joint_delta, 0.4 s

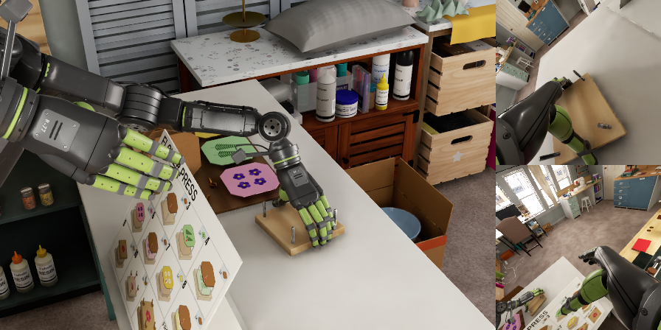R joints 80 72 -29 129 84 -90 108, 412 -241 479, 38 68 -63, 82 -56 -11, 96, tips 15 -12 123, 21 106 124, 4 106 125, -13 107 122, -28 104 102. L joints 52 22 -39 46 71 -63 -56, 621 200 5, 0 3 -100, -54 84 2, 96, tips 15 34 108, 21 -125 111, 4 -125 112, -12 -124 110, -29 -118 91. Torso joints 449. Base. Camera 580 -900 870, -4 84 -54, 100 3 -4

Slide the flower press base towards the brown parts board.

R501499500500500499501500 L498503504496504501492500t500501499i500498498m500498498r500498498l499498498 B500500500
